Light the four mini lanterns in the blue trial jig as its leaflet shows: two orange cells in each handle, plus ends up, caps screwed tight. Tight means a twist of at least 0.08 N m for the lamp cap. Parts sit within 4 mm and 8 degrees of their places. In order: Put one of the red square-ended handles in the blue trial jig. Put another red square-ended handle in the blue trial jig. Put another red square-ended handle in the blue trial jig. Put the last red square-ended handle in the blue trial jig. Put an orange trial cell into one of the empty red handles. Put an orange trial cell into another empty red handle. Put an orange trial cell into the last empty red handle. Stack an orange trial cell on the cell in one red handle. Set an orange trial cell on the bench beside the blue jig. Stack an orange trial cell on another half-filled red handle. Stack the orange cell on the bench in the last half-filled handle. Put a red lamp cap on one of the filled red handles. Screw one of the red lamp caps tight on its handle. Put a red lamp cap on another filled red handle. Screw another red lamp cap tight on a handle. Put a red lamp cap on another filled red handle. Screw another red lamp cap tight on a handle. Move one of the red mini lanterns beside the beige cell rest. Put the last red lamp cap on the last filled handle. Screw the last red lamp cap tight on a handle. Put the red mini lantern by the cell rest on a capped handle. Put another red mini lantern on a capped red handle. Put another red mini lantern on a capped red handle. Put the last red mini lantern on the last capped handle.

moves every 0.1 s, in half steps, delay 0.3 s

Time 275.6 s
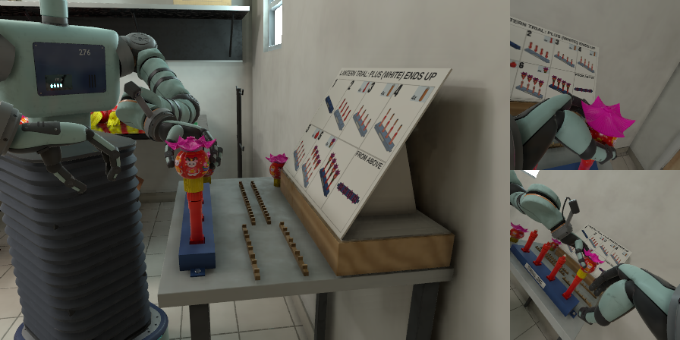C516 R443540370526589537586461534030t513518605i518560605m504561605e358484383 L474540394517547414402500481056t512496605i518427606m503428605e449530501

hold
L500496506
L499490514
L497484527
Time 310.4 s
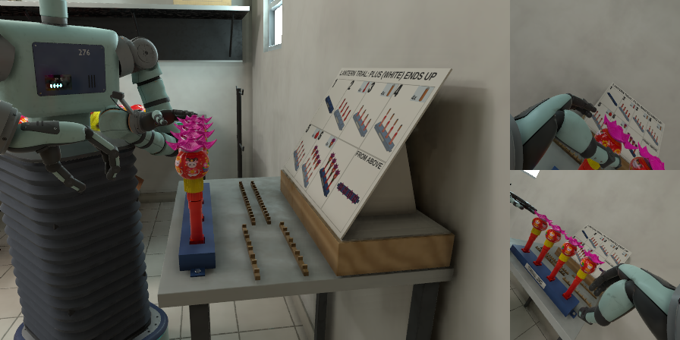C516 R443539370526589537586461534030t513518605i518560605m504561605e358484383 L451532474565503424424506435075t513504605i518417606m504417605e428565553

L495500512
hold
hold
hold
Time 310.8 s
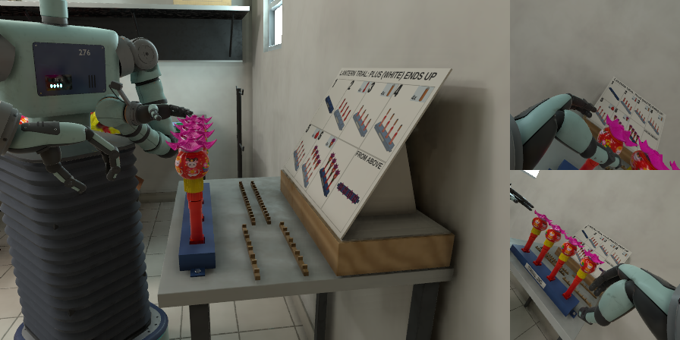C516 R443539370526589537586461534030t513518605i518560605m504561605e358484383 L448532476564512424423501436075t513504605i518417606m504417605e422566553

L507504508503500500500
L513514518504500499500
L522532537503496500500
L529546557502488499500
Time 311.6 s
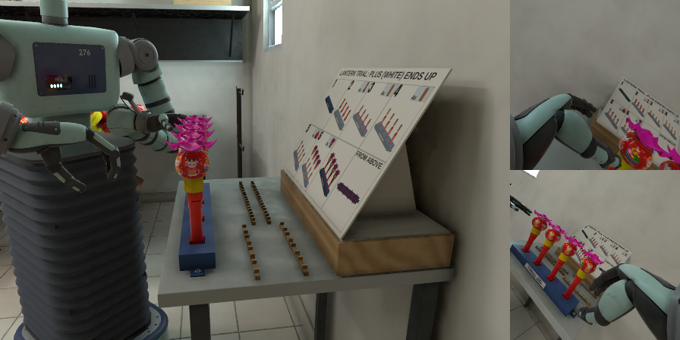C516 R443540370526589537586461534030t513518605i518560605m504561605e358484383 L454540486569513429428503431075t513504605i518417606m504417605e425565564

L506494519497488500500e488504495
L502496506e495502494
L500496503500498500500e499502496
hold
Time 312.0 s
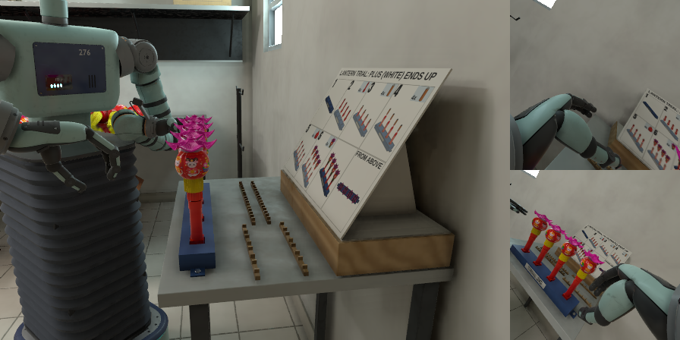C516 R443539370526589537586461534030t513518605i518560605m504561605e358484383 L457543499581512442441501419075t513504605i518417606m504417605e418564573

hold
hold
hold
hold
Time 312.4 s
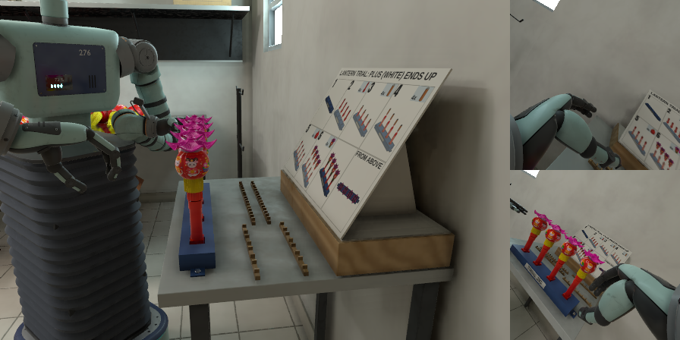C516 R443540370526589537586461534030t513518605i518560605m504561605e358484383 L458543499581512443443500418075t513504605i518417606m504417605e417565572

hold
hold
hold
hold
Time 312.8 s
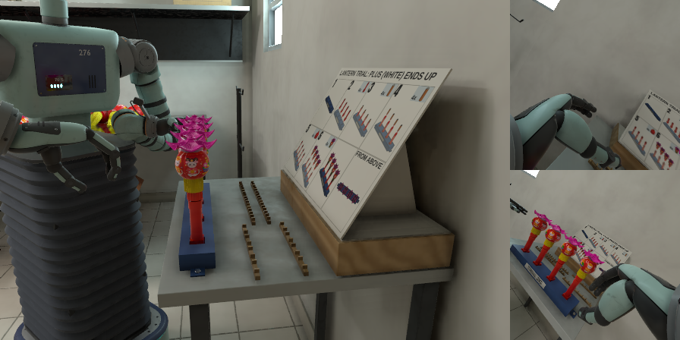C516 R443540370526589537586461534030t513518605i518560605m504561605e358484383 L458543499581512443443500418075t513504605i518417606m504417605e417565572

hold
hold
hold
hold
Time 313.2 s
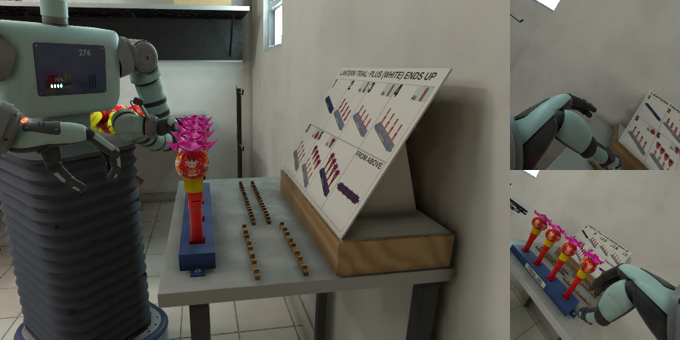C516 R443540370526589537586461534030t513518605i518560605m504561605e358484383 L458543499581512443443500418075t513504605i518417606m504417605e417565572

done
